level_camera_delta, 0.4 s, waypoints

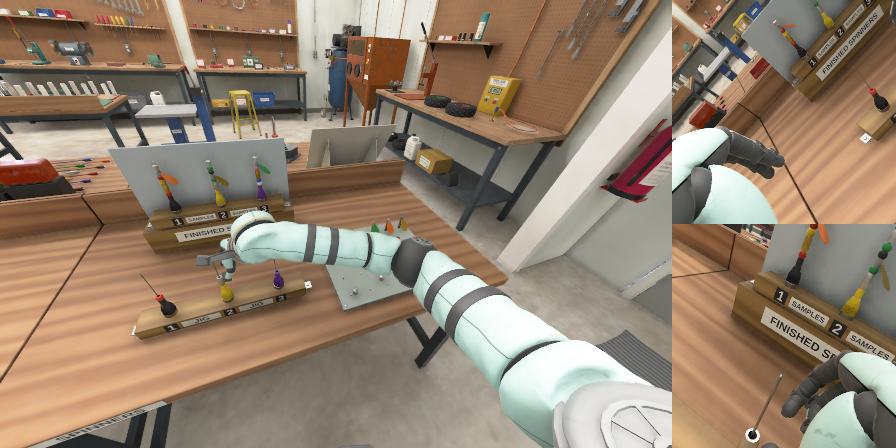R -238 426 332, -35 92 -19, -47 0 88, 14, tips 14 20 91, 15 57 92, 6 37 56. L -457 232 -2, 0 100 0, 34 0 -94, 81, tips 13 10 103, 18 -89 104, 3 -90 105. Base. Head -20 32. Camera 550, 3 63 77, 100 -5 0

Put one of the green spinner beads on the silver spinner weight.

R558437526500501500501t500500499i500502500m499500506 L500500500 B500500500
